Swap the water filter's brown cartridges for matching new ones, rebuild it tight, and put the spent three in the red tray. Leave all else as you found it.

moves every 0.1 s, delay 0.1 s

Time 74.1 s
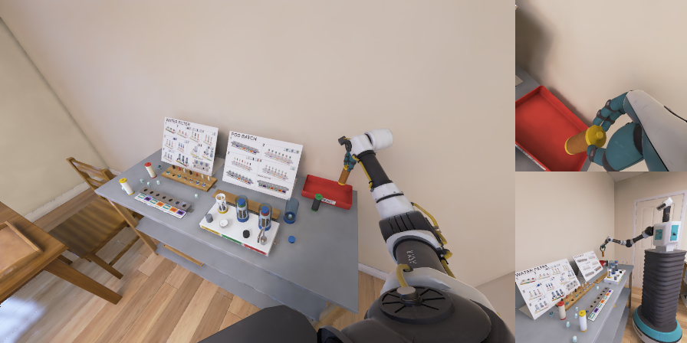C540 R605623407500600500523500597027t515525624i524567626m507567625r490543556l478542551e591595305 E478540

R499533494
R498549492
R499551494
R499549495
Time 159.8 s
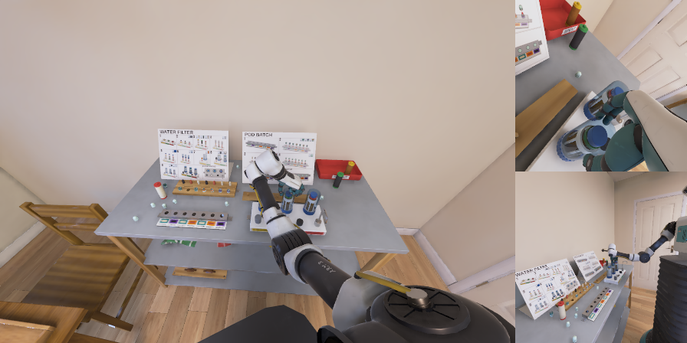C540 R537643384500600499598500522053t516512625i524579626m507580626r490540566l478539559e527620301 E478540

R499498498500444500500t502533492i498485497m499483495r500500497
R500497499500443500500t502535490i498482496m499481494l501501497
R500497499500443500500t501536490i498480496m500479494r500500497
R500497499501442501500r499500497l500500498
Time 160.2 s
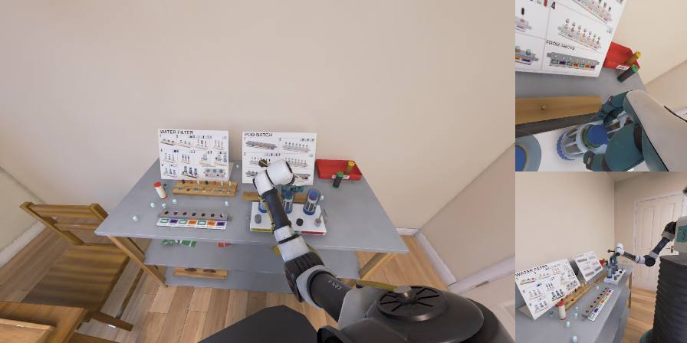C540 R537643384501600499556501583049t517515624i523579625m505578625r491540563l479540556e540628291 E478540

R500496499501443501500l500500498
R499496499500443501500r500500497l500500498
R499496499500443500500
R499496498500443501500t500536490r500501497l500501498
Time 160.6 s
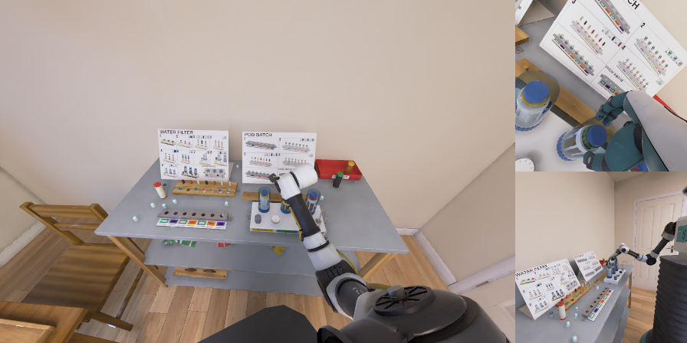C540 R537643384501600499481501598049t516515625i524579625m506578625r490540560l479540554e563626290 E478540

R499496498500443501500
R500496498500443501500
R500496498500444501500r500501499l500501498
R500495499499443501500
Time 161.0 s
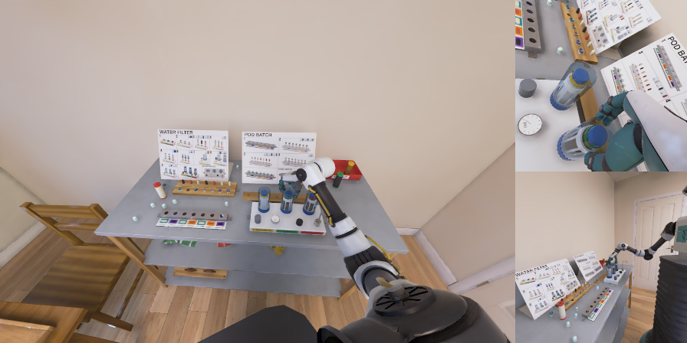C540 R536643384501600501418501558049t514515624i524579625m506578626r490541557l478541552e573616298 E478540

R500495499499442501500
R500495499500443501500t503536490r499501499
R500495499500447500500
R500495498500464500500
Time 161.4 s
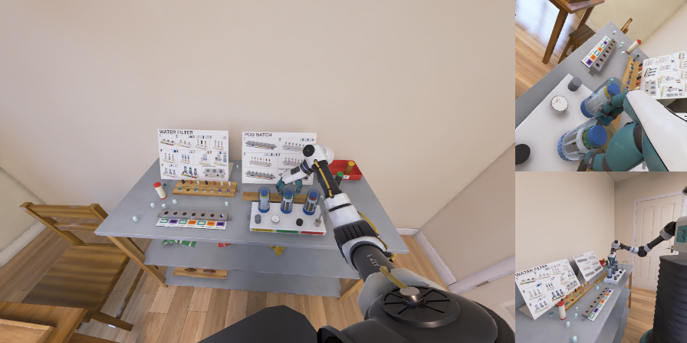C540 R537643384500600501401500485049t515515625i524579625m506578626r490542556l478542551e561606314 E478540

R500495498500484500500
R500495498
hold
R500495498500500500500
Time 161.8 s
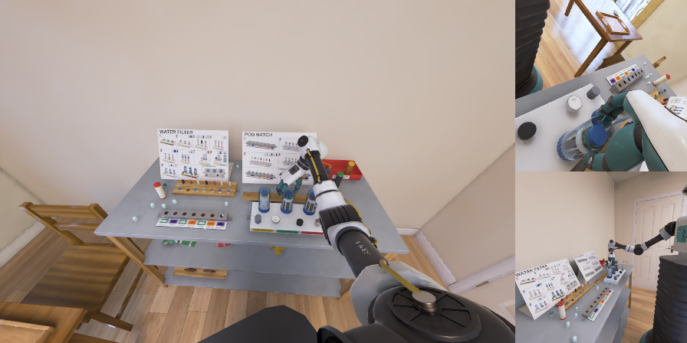C540 R537643383500600501407500463049t515515625i524578625m506578626r489543556l478542551e557603317 E478540

Rt500519497i499490499m500490498
R499496498t501500500i500499500m500499500
R499497498t500498500i500502500m500502500
R500498498500501500500t500496500i500504500m500504500
R500499498500513500500t500493499i500507499m500507499r500499502l500499501
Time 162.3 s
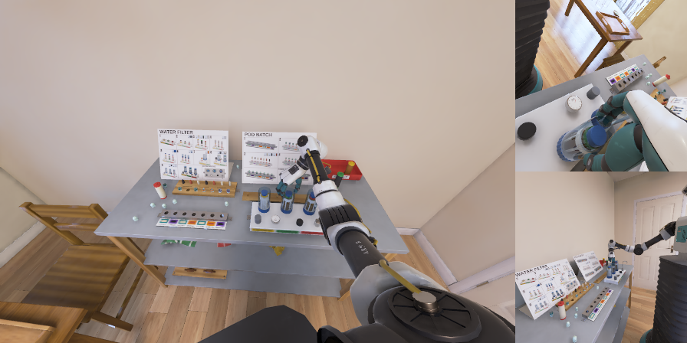C540 R537643384500600501407500463054t515512625i524581626m506580626r489543556l478542551e557603317 E478540

R500500499500533500500t500495499r501497503l501498505
R500500498500549500500t500498500i500501500m501502499r500498506l500499504
R500499498500556500500t500501501m501499500r500499504l501498504
R499498497500558500500t500502500r500500503l501499504
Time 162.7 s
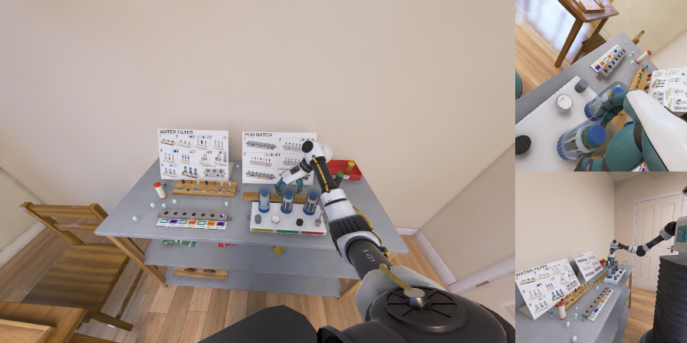C540 R537643384501600500400501508064t515507624i524586625m506586625r490540561l478540555e570611305 E478540

R498498498501558500500t500502500m500499500r500500502l501499504
R498498499501557500500r500500502
R497499499501557500500r500500502
R498499500500557500500r500500502l500500501
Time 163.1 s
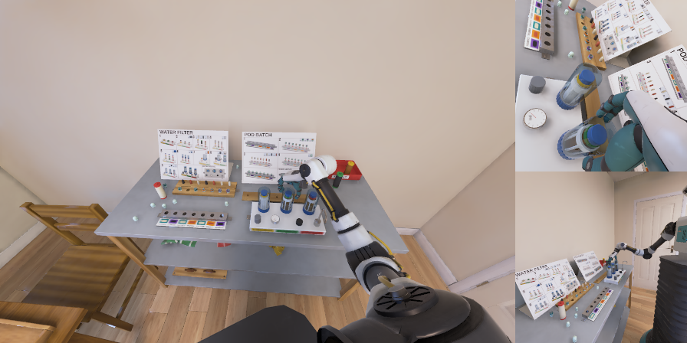C540 R537643384501600500435501576061t515509624i524584625m506584625r490540564l479539559e571621293 E478540

R499500499500557500500r500500502
R500499499500556500500
R499499499500557499500
R499499499499557499500
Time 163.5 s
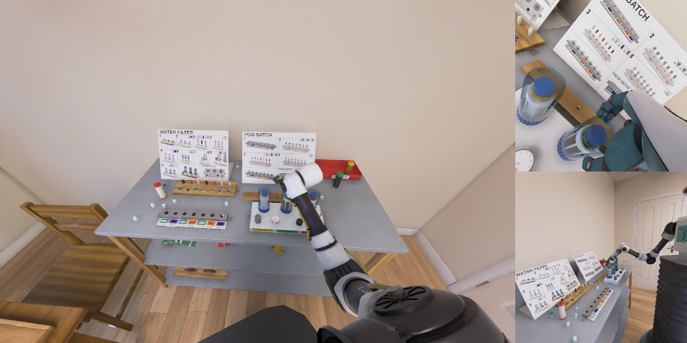C540 R537643384499600500506500600061t515509624i524584625m506584625r490540566l479539560e551629289 E478540

R498500499499557499500
R499500499499557499500
R499499499499556499500
R499498499499556499500
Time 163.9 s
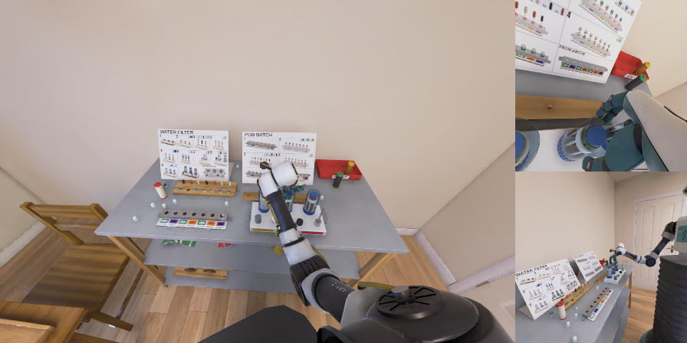C540 R537643384499600500574501567061t515509624i524584625m506584625r490540566l479539560e532625296 E478540

R498498499499557499500
R499498498499545499500
R499497498499525499500
hold
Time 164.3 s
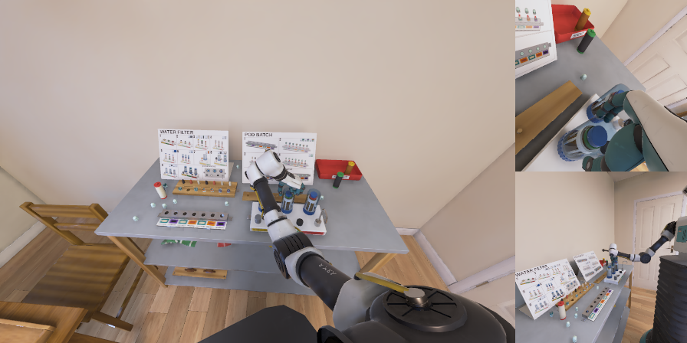C540 R537643384500600500600500506061t515509624i524584625m506584625r490540566l479539560e525615306 E478540

hold
hold
Rt500505500i500495500m500495500
R499499499500499500500
